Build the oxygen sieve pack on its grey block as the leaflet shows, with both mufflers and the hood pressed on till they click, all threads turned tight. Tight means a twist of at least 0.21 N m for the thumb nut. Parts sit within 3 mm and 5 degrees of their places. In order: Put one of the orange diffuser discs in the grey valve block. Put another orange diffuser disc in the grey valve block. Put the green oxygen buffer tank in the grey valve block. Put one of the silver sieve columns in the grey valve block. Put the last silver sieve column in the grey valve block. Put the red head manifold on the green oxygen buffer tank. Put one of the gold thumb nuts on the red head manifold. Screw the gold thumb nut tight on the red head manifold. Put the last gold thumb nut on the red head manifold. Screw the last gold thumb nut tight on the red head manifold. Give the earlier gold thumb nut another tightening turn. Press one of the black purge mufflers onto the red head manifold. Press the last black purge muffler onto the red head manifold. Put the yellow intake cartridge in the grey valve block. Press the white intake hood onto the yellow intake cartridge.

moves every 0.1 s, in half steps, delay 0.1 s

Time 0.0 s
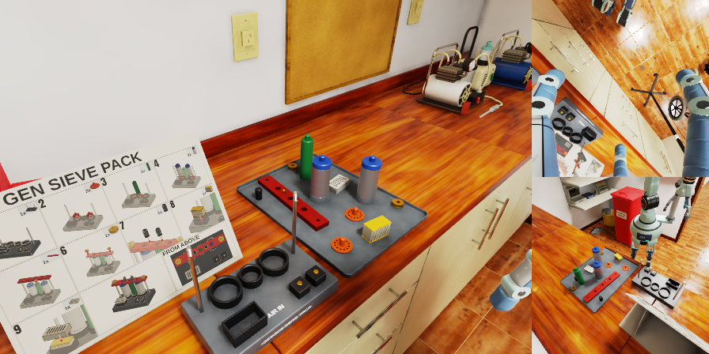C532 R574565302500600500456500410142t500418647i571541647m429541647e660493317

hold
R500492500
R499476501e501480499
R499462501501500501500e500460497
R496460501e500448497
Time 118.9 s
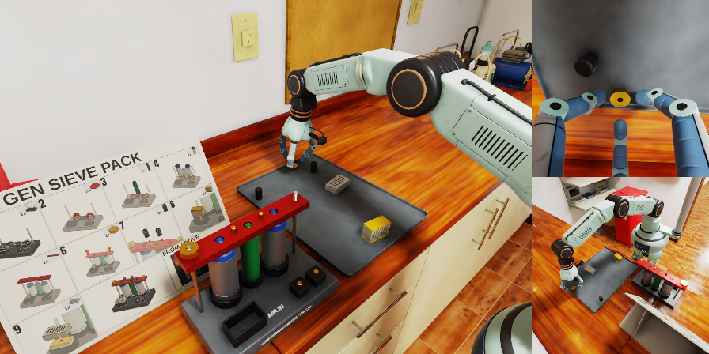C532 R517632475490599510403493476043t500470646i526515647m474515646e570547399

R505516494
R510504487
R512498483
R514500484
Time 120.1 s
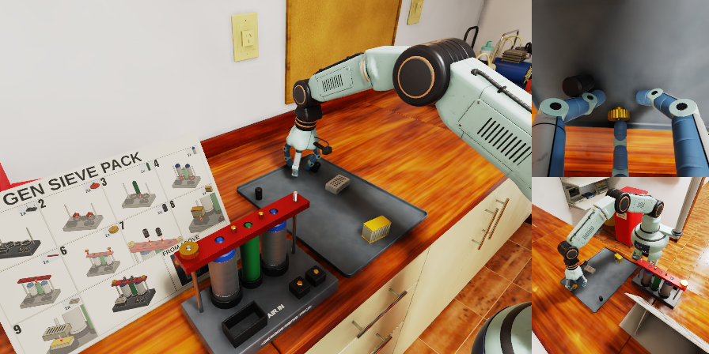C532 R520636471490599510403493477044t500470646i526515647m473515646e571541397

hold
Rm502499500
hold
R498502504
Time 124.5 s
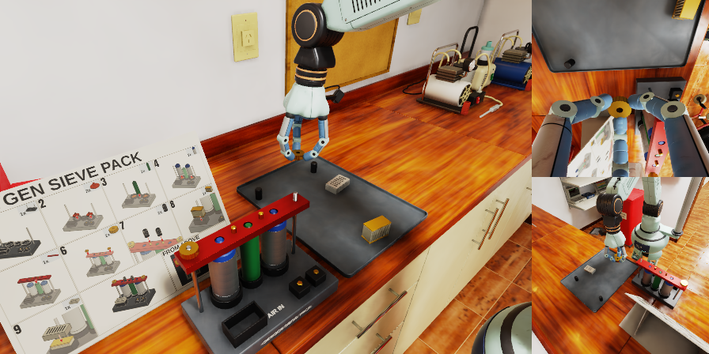C532 R514585406489599492518494402023t500480646i516510646m483510646e583497358

R489448397498434499500
R490464404498448499500
R492484415498464499500
R493508442498480499500
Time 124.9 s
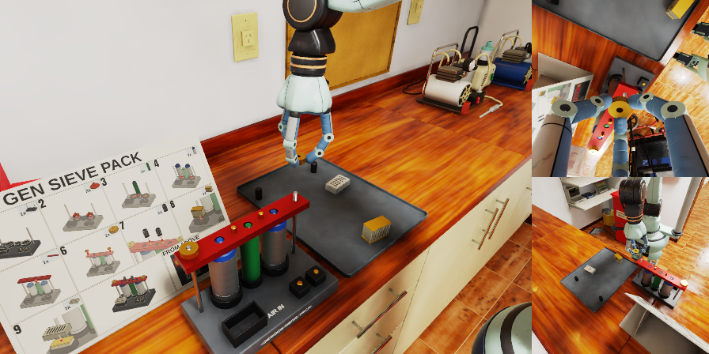C532 R512576384494599488557494418023t500480646i516510646m483510647e588492348

R496524470498490499500
R497520488t500511495i489492494m514491493
Rt500509496i491494495m511493494
R500500500
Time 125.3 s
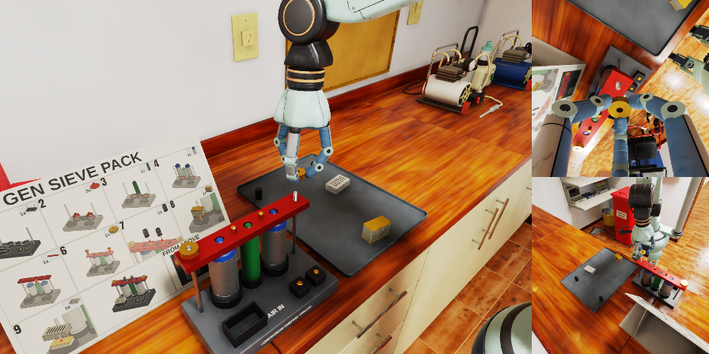C532 R512580378495599487563493422024t500479646i517510646m483510647e588491346

hold
Rm511492495
R499506502
R498514504
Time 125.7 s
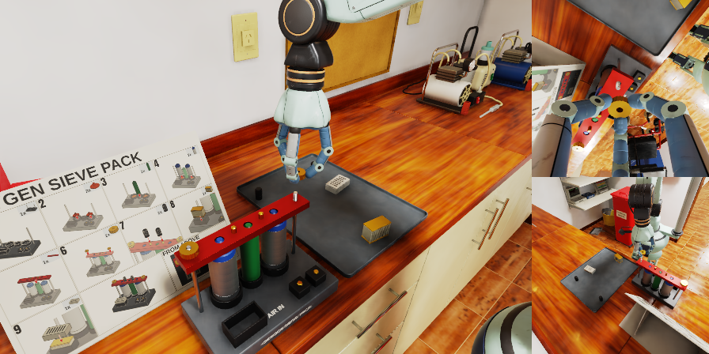C532 R512580378495599487563493422024t500479646i517510646m483510646e588491346

R497522503502500501500
R497524501
R500522500502502501500
R500522500502502501500
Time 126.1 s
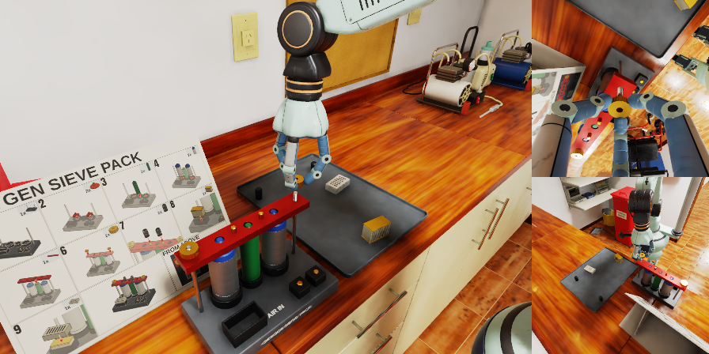C532 R511584379495599488563494422024t500479646i517510646m483510647e586492346

R500518500502500501500
R500516500
R500512500
R500508500
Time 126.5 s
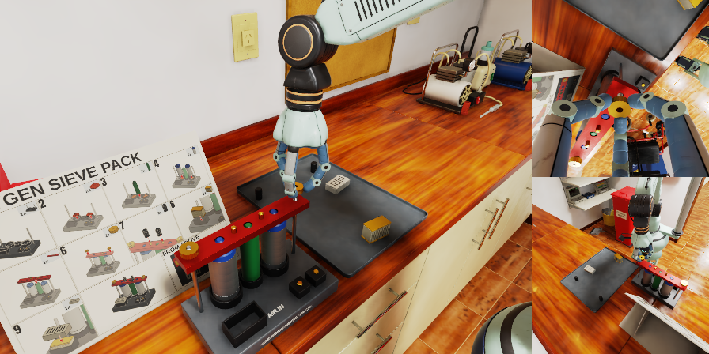C532 R511588379494599489562495422024t500479646i517510646m483510647e585492347

hold
hold
hold
R500506500
R500512500
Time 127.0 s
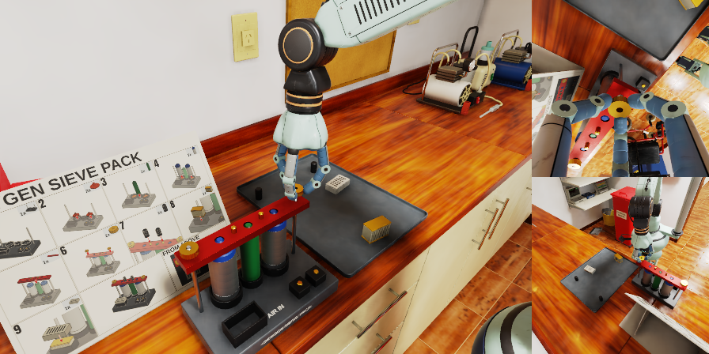C532 R511589379494599489562495422024t500479646i517510646m483510647e585492347

R500514500
R500512500
R500508500t500510496i489494495m511491494
Rt500511495i488493494m513490493
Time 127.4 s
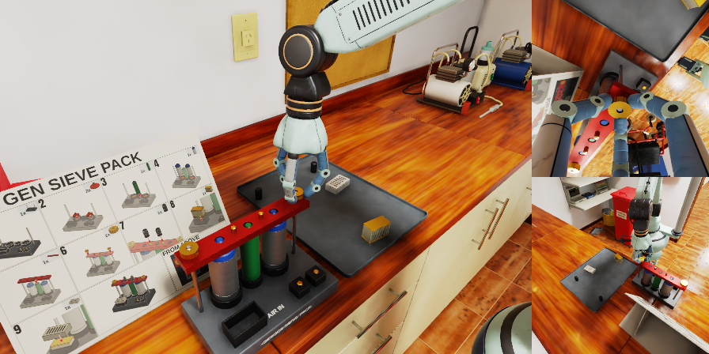C532 R511591379494599489562495422024t500479646i517510645m483510647e585493347

Rt500513495i486492494m515489492
Rt500513494i486492493m515489491
Rt500510496i489494495m512492494
R500504500503498497500t500503499i496498499m504497499
R498502499509496495500t500499500i501500500m499500500
R499502497511488496500t500497500i503501500m498501500
R499500497509480495500t500495500i504502500m496502500
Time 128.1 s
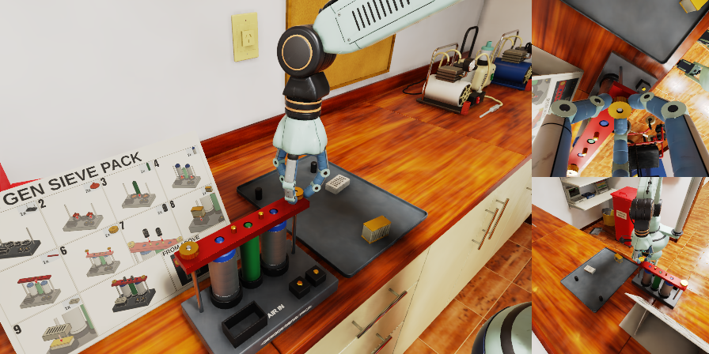C532 R511591379496600492563497423025t500479646i517511646m482511647e584493347

R498500499506486496500m497502500
Rt500498500m496502500
R500500500i502501500
Rt500499500
